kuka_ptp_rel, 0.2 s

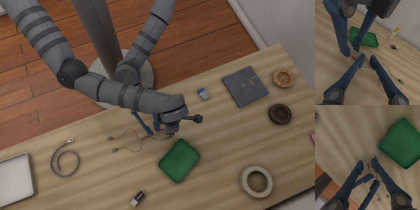R joints 54 13 -45 56 81 -117 -161, 656 -177 40, 0 0 -100, 72 -69 0, 26. L joints 63 -11 -110 64 18 -66 -44, 617 -229 39, 82 -31 -48, -20 -94 26, 16. Camera 771 -350 914, -23 23 -95, 73 68 -2

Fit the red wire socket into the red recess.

R: PTP_REL {A1 -0.79, A2 0.16, A3 -0.15, A4 -0.26, A5 -0.99, A6 1.53, A7 -0.55}
R: GRIP(15.2)
L: PTP_REL {A1 0.20, A2 0.19, A3 -1.63, A4 -0.65, A5 -0.50, A6 1.10, A7 1.41}
L: GRIP(14.7)
